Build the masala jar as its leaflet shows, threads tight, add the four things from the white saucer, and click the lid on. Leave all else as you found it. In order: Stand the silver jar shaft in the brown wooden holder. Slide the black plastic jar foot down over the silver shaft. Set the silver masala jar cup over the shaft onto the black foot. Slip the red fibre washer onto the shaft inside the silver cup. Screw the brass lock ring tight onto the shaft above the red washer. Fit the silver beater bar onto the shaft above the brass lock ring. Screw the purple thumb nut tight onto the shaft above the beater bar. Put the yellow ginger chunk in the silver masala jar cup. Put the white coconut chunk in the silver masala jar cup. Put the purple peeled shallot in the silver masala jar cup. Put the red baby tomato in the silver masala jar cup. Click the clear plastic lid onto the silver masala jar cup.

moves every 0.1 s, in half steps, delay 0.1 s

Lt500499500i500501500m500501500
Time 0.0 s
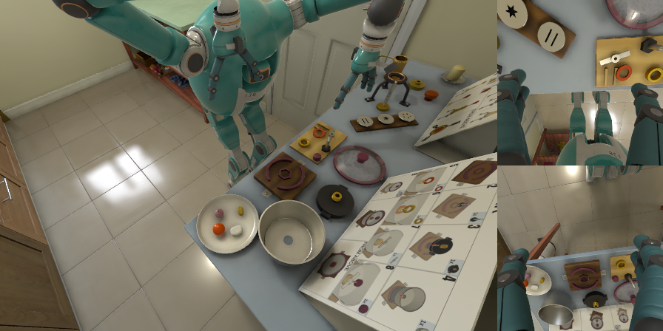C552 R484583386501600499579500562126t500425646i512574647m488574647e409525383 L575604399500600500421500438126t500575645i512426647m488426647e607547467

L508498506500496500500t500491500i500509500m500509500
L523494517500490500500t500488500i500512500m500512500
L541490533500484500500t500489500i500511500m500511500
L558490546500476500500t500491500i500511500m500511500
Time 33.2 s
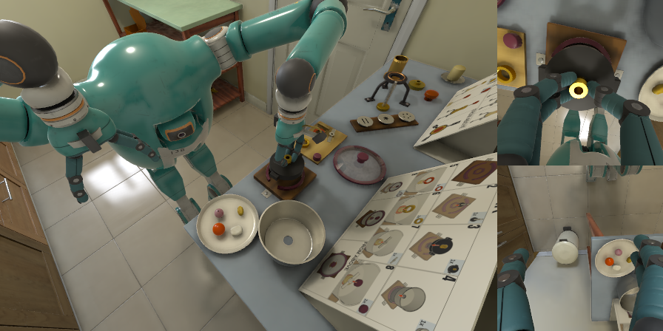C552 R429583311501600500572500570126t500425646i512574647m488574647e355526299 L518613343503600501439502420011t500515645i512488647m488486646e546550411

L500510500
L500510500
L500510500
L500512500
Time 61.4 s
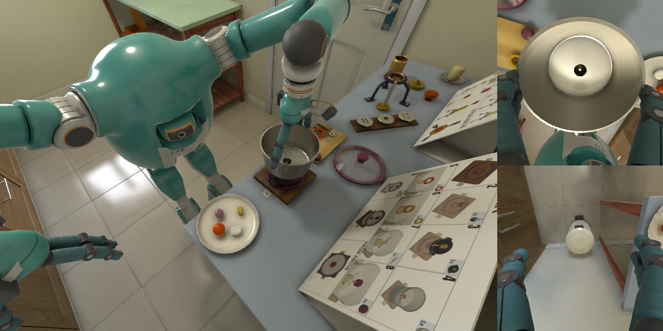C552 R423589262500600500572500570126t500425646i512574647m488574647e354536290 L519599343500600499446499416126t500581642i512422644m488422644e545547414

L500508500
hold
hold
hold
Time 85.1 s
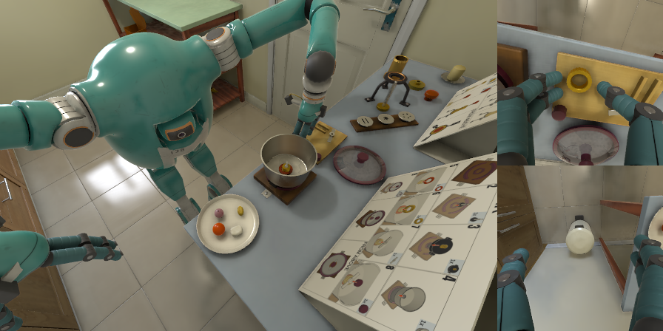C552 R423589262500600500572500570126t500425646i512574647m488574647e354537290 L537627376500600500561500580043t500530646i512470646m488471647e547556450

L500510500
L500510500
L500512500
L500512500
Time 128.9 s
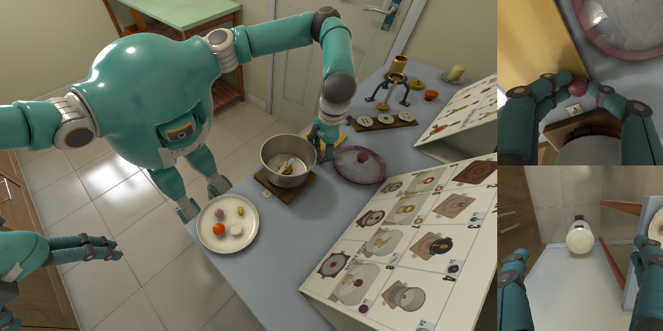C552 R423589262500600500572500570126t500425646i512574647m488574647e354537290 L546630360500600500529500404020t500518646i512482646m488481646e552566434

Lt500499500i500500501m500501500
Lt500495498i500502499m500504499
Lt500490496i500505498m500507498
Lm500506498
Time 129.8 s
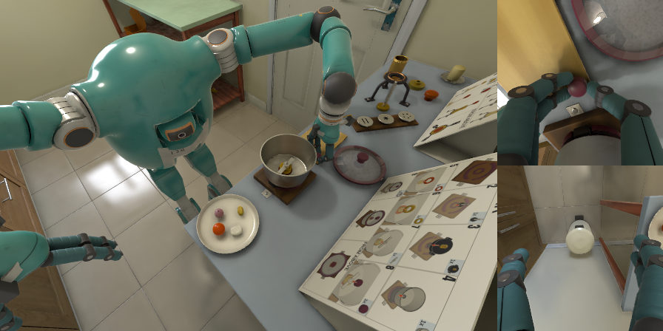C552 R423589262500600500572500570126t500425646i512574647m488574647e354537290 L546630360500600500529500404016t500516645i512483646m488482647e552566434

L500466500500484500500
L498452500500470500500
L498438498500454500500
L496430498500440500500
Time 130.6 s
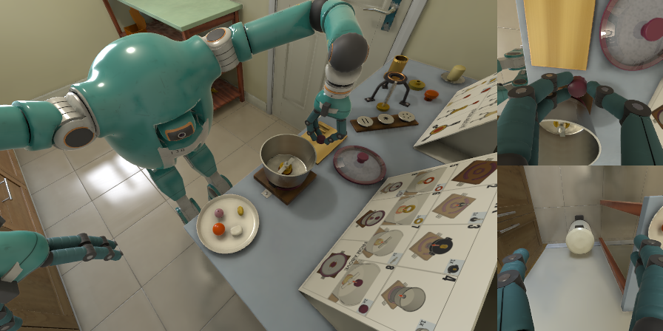C552 R423588262500600500572500570126t500425646i512574647m488574647e354537290 L544608359500600500577500436016t500516645i512483646m488482647e550557433

L478432487500434500500t500491497i500507498m500508498
L467440481500434500500t500490496i500508497m500509497
L455456474500434500500
L447474470500434502500
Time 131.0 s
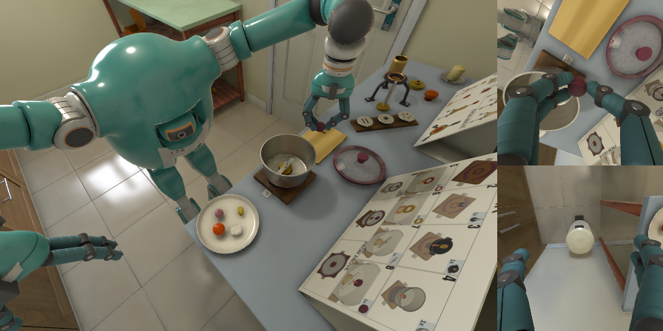C552 R423589262500600500572500570126t500425646i512574647m488574647e354537290 L539594356500600500598500480016t500516645i512484646m488482647e548551429

L443498468500434502500e491480462
L443520468500432500500e491484462
L447538468500432500500e495496464
L453548472500434502500e497504466
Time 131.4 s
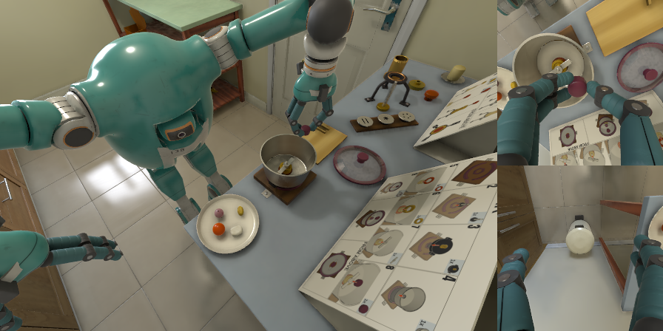C552 R423588262500600500572500570126t500425646i512574647m488574647e354536290 L528593349500600500596500529015t500516645i512484646m488482646e546547421

L461552477498438502500e497504474
L471550483498444502500
L484538491500464500500
L494524496500484500500t500491497i500506498m500507498
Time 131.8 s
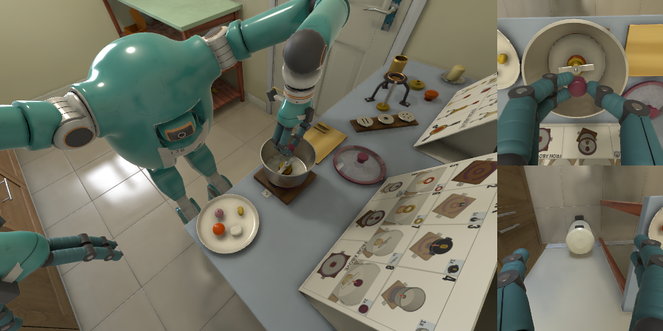C552 R423589262500600500572500570126t500425646i512574647m488574647e354537290 L520602345500600500576500564015t500516645i512484646m488482646e546548414

L500512500500494500500t500493497i500504498m500506498
hold
hold
Li500505499
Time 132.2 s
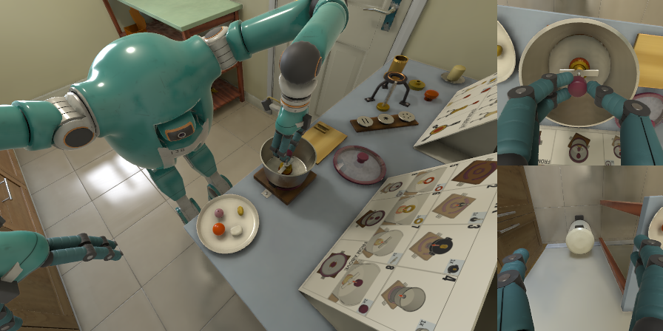C552 R423589262500600500572500570126t500425646i512574647m488574647e354537290 L518607344500600500568500574016t500516645i512484646m488482646e546549413

hold
L500504500500498500500
L500510500500496500500
L500512500500494500500
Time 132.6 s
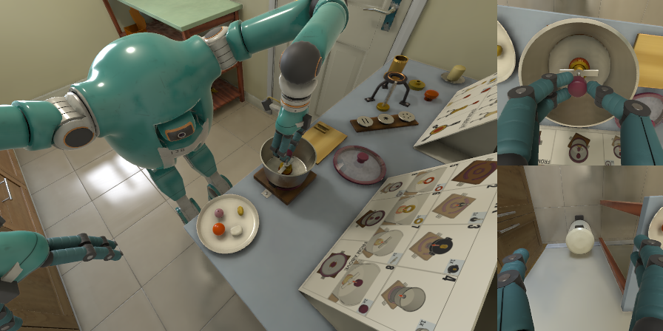C552 R423589262500600500572500570126t500425646i512574647m488574647e354537290 L519607344500600500567500574016t500516645i512484646m488482646e546549413

L500512500500494500500
L500512500500496500500
L500512500500496500500
L500510500500496500500
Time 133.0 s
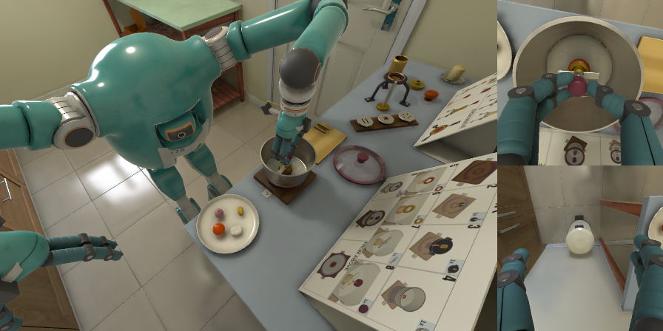C552 R423589262500600500572500570126t500425646i512574647m488574647e354537290 L519610344500600500564500576016t500516645i512484646m488482646e546550413

L500510500
L500512500500498500500
L500512500
L500512500
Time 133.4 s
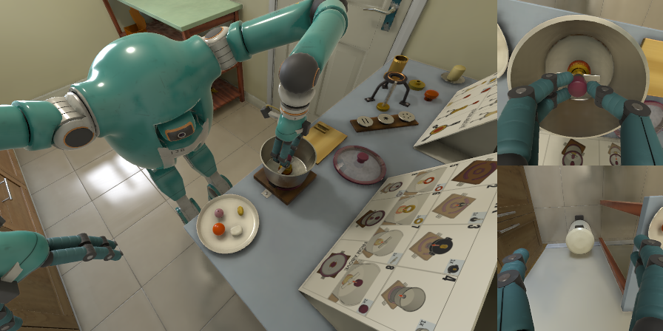C552 R423589262500600500572500570126t500425646i512574647m488574647e354537290 L519612344500600500563500578016t500516645i512484646m488482646e546551413

L500512500
L500510500
L500508500
L500508500
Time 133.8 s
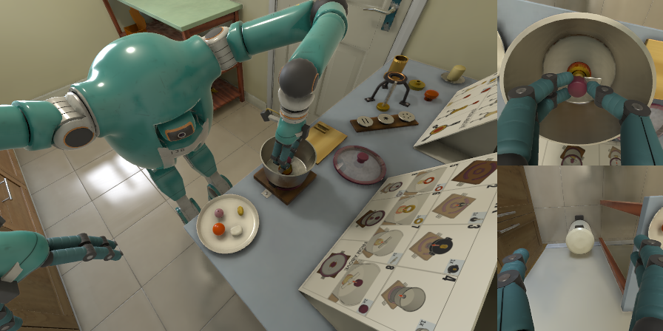C552 R423589262500600500572500570126t500425646i512574647m488574647e354537290 L519614344500600500563500578016t500516645i512484646m488482646e547552413

hold
L500500500t500491497i500507498m500508498
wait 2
Li500506498
hold
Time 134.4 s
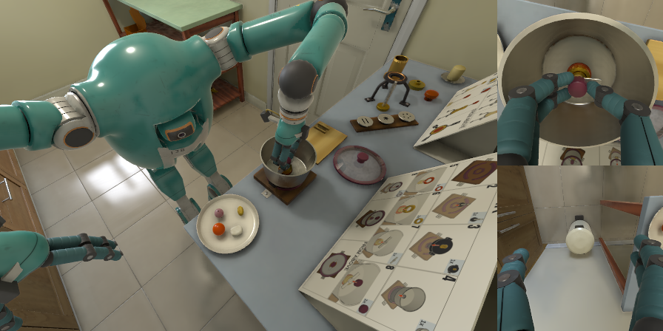C552 R423589262500600500572500570126t500425646i512574647m488574647e354537290 L518615344500600500563500578015t500516645i512484646m488482646e547552413

hold
L500502498
L500502496500508500500
L500502498500546500500t500493498i500505499m500506498
L500502500500586500500t500492497i500505498m500507498
L500502500500608500500t500490497i500506498
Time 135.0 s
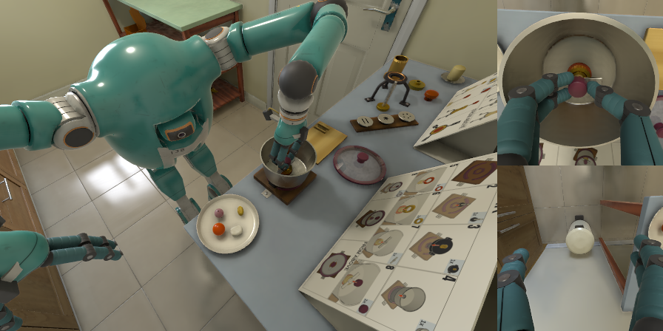C552 R423589262500600500572500570126t500425646i512574647m488574647e354537290 L518615344500600500573500569015t500516645i512484646m488483646e547553413

L500502500500612500500t500490496m500508497
L498502500500612500500e502508498
L498502500500614498500i500507498
L500502500500614498500
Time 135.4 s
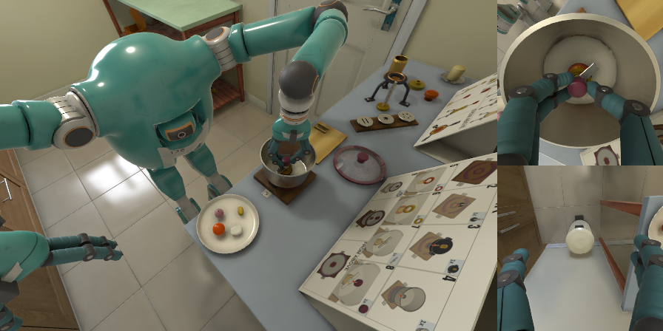C552 R423588262500600500572500570126t500425646i512574647m488574647e354537290 L518615344500600500599500485015t500515645i512484646m488483646e548556412

L500502500500612500500
L500502500500612500500
L498502502500614500500e502510500
L498502502500614498500
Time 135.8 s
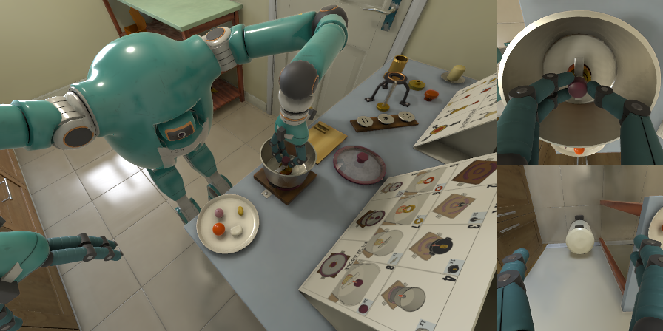C552 R423589262500600500572500570126t500425646i512574647m488574647e354536290 L519615343500600499564500423015t500515645i512485646m488483646e549559412

L500500502500612498500
L500502502500612500500
L500502502500612500500e500508496
L500502502500612498500
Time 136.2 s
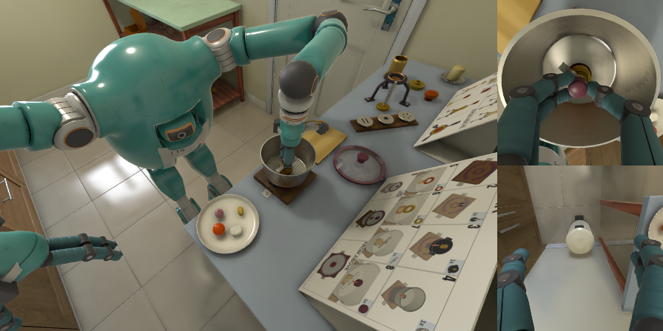C552 R423589262500600500572500570126t500425646i512574647m488574647e354537290 L518615343500600499486499401015t500516645i512485646m488483646e549561412

L500502502500612498500
L502500502500614498500
L502500502500612498500
L502500502500612500500e500508496
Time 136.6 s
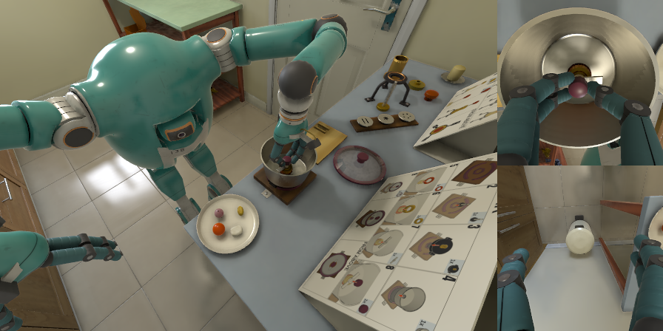C552 R423589262500600500572500570126t500425646i512574647m488574647e354537290 L518615343500600499417500444015t500516645i512485646m488483646e550564411

L502502500500612500500
L502502500500612498500
L502500500500612498500e500506496
L500500500500614498500
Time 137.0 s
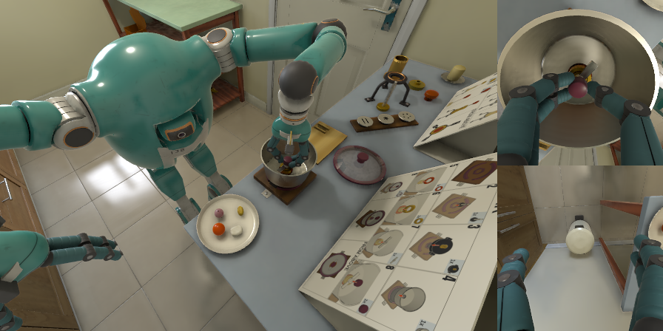C552 R423589262500600500572500570126t500425646i512574647m488574647e354537290 L518615344500600500405500532014t500516645i512485646m488483646e550566411

L500500500500614500500
L500500500500612500500
L500500500500612500500e500504498
L500500500500612498500
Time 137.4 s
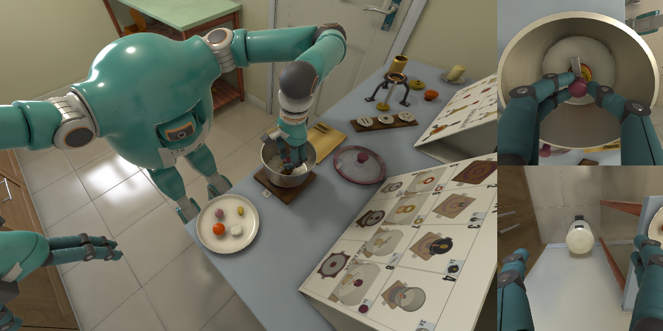C552 R423589262500600500572500570126t500425646i512574647m488574647e354537290 L518615344500600500460500592015t500516645i512485646m488483646e550568410

L500500500500608498500
L500500498500578500500
L500500498500544500500
L500500500500520500500
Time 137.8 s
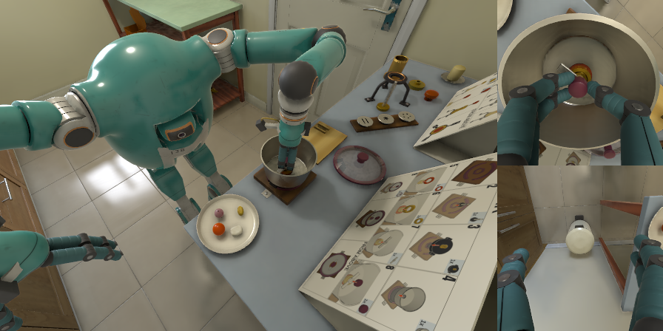C552 R423589262500600500572500570126t500425646i512574647m488574647e354537290 L518615344500600500525500597015t500516645i512485646m488483646e550570410

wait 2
L500502500t500492497i500504498m500506498
Lt500497499i500502499m500502499
Lt500501500i500499500m500499500
L500502500t500502500i500498500m500498500
Lt500503500i500497500m500497500
L500502500500492500500t500504500i500496500m500496500
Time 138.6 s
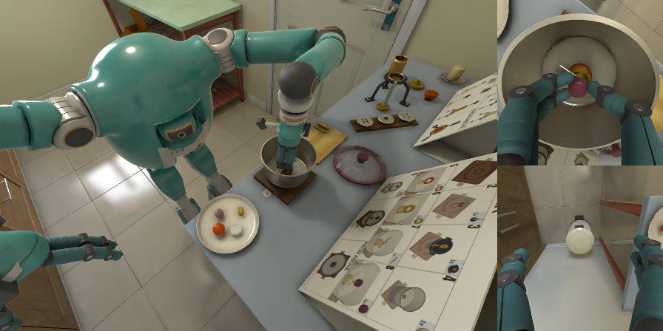C552 R423589262500600500572500570126t500425646i512574647m488574647e354537290 L518615344500600500530500595017t500517645i512484646m488482646e550570410

L500502500500456500500t500506500i500495500m500495500
L500500500500418500500m500498500
L500500500500398502500t500503500e500488506
L500500500500394502500
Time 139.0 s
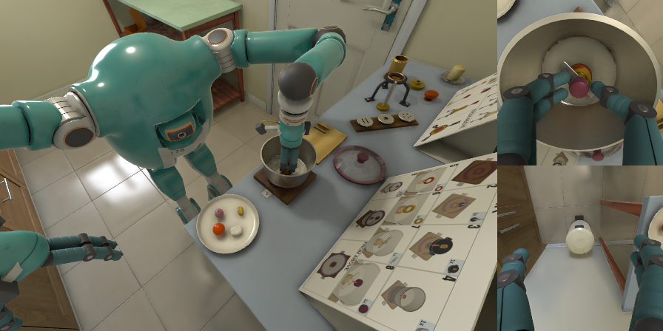C552 R423589262500600500572500570126t500425646i512574647m488574647e354537290 L518615344500600500508500600026t500522645i512480646m488478646e550570410

L500498500500394500500
L500500500500396500500
L500500500500396500500e498486502
L500500500500394502500
